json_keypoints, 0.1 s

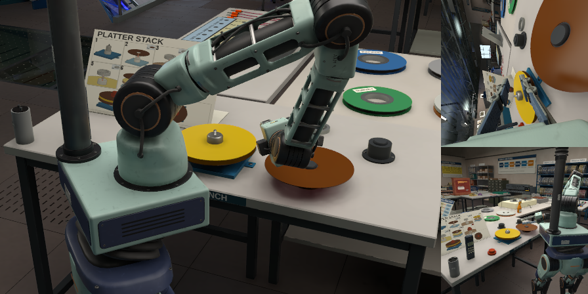R 410 213 133, 33 89 -31, 17 -38 -91, 29. Base. Camera -286 -936 768, 39 80 -45, 90 -44 1
{"arm": {"points": [370.4, 106.1, 170.1, 405.7, 222.4, 154.9, 414.2, 203.7, 110.4]}, "base": [0.0, 0.0, 0.000]}

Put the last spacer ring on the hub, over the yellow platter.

{"arm": {"points": [413.2, 125.9, 195.0, 449.2, 248.3, 184.7, 470.4, 203.4, 110.8]}, "base": [0.1, 0.0, 0.000]}
